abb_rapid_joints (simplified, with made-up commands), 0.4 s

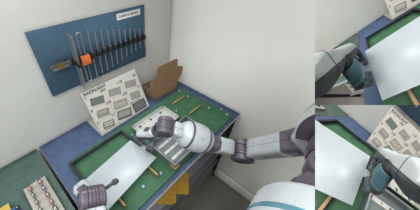R joints 38 13 -38 105 7 -87 34, 668 19 901, 0 0 -100, 99 12 0, 14, tips 24 33 134, 26 81 136, 9 55 83. L joints 21 49 -15 112 32 -71 35, 627 385 901, 0 -1 -100, -99 -11 1, 14, tips 24 -34 133, 26 -81 136, 8 -55 82. Torso joints 550. Base. Camera 162 448 1783, 52 -54 -65, -71 -70 1
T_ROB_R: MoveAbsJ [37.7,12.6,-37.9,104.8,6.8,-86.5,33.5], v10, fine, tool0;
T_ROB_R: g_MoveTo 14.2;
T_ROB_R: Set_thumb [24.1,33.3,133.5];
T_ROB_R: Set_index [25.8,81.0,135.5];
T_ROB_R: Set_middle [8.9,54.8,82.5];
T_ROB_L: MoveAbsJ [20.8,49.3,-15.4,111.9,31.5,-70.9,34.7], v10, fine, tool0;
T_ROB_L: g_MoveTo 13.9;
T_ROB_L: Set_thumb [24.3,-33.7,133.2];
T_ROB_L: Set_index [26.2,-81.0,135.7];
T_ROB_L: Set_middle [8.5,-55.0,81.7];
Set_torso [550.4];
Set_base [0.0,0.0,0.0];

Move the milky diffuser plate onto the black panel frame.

T_ROB_R: MoveAbsJ [46.6,12.2,-43.3,94.3,9.3,-83.8,41.0], v200, fine, tool0;
T_ROB_R: g_MoveTo 0.0;
T_ROB_R: Set_thumb [24.4,35.6,132.0];
T_ROB_R: Set_index [26.8,77.5,133.9];
T_ROB_R: Set_middle [8.9,54.0,83.0];
T_ROB_L: MoveAbsJ [32.9,45.3,-20.0,97.8,35.7,-67.7,24.2], v300, fine, tool0;
T_ROB_L: g_MoveTo 0.0;
T_ROB_L: Set_thumb [24.3,-36.0,132.0];
T_ROB_L: Set_index [27.0,-75.9,133.6];
T_ROB_L: Set_middle [8.4,-55.0,81.6];
Set_base [-0.1,-0.1,0.0];
